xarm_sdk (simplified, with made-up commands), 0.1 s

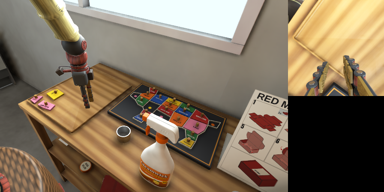R 449 274 935, 1 -1 -100, 57 82 0, 34. Base. Camera 216 -310 1450, 57 54 -63, 72 -69 6
arm.set_servo_cartesian([448.7, 273.5, 935.3, 179.8, 0.9, 145.3])
arm.set_gripper_position(220)
base.move(0.0, 0.0, 0.0)

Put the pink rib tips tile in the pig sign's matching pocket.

arm.set_servo_cartesian([408.6, 327.6, 935.5, 179.6, 0.5, 150.3])
base.move(-0.1, -0.1, 0.0)
